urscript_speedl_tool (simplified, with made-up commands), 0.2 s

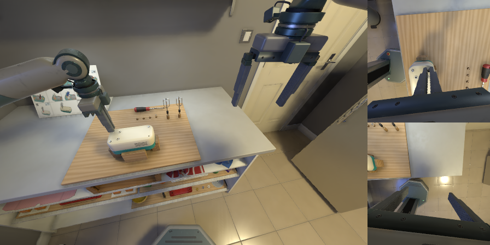R 225 208 313, 0 100 0, 100 0 0, 128. L -313 378 365, 0 100 0, -27 0 96, 8. Base. Camera 1402, 0 69 73, 100 0 0

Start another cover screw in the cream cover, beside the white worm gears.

right: speedl(in_tool([0.000, 0.000, 0.000, 0.00, 0.00, 0.00]), a=5)
right: rq_move(0)
left: speedl(in_tool([-0.002, 0.001, 0.014, 0.00, 0.00, 0.00]), a=5)
left: rq_move(255)
set_base([0.000, 0.000, 0.00])
